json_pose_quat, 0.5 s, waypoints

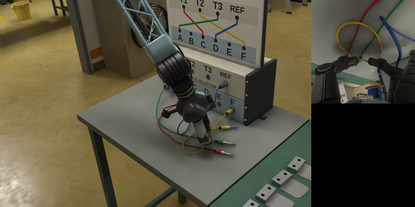R 788 -266 35, 33 -15 -93, 61 79 9, 24, tips 0 -25 158, 30 124 157, 0 23 160, -30 125 156. Camera 190 -979 735, 43 74 -52, 83 -55 -10
{"arm": {"position": [0.788, -0.266, 0.035], "rotation": [0.186, 0.325, 0.927, -0.017], "gripper": 0.024, "thumb": [0.000, -0.025, 0.158], "index": [0.030, 0.124, 0.157], "middle": [0.000, 0.023, 0.160], "ring": [-0.030, 0.125, 0.156]}}

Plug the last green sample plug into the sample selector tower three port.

{"arm": {"position": [0.788, -0.265, 0.033], "rotation": [0.188, 0.323, 0.927, -0.017], "index": [0.030, 0.125, 0.157], "ring": [-0.030, 0.125, 0.157]}}
